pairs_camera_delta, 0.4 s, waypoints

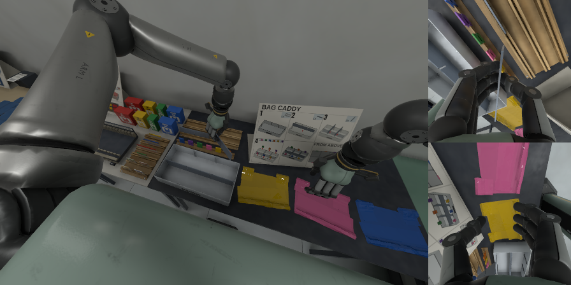R 355 137 504, 0 58 81, -30 78 -55, 50, tips 0 -35 145, 23 33 146, 0 33 146, -23 33 146. L 11 -35 677, -9 58 81, 85 -38 37, 0, tips 0 8 144, 23 -6 147, 0 -7 146, -23 -7 146. Base. Head 17 54. Camera 1423, 0 -58 -82

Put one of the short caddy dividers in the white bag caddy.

R: position x=+0 y=+0 z=+0 rotation rx=+0.0 ry=+0.1 rz=-0.1 grip=+1 thumb thumb_x=+0 thumb_y=+0 thumb_z=-1 index index_x=+0 index_y=+0 index_z=+0 middle middle_x=+0 middle_y=+0 middle_z=+0 ring ring_x=+0 ring_y=+0 ring_z=+0 | L: position x=-9 y=+52 z=-37 rotation rx=+0.6 ry=+13.9 rz=+21.3 thumb thumb_x=+0 thumb_y=-23 thumb_z=-14 index index_x=+0 index_y=+14 index_z=-7 middle middle_x=+0 middle_y=+12 middle_z=-6 ring ring_x=+0 ring_y=+12 ring_z=-6 | base forward=+0 left=+0 turn_left=+0.0 | head pan=-0.2 tilt=+0.2
